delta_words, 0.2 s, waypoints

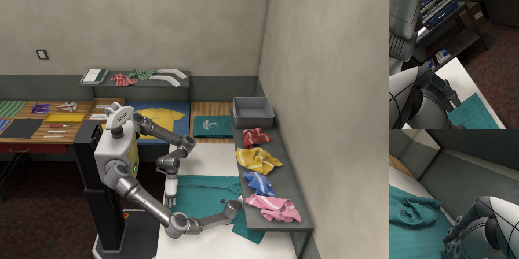R 336 1452 1191, 38 85 37, 61 -53 59, 0, tips 18 46 133, 26 56 136, 5 55 135, -11 55 132. L -144 1383 1124, 0 100 0, 1 0 100, 30, tips 15 -28 134, 25 -74 135, 7 -74 135, -11 -74 132. Base. Camera 1485, 0 61 80, 100 0 0

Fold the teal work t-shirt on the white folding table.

R right 0 open 1t500503499i499497499m501500500 L right 0 close 1t500500500m499499500r500500500 B500500500
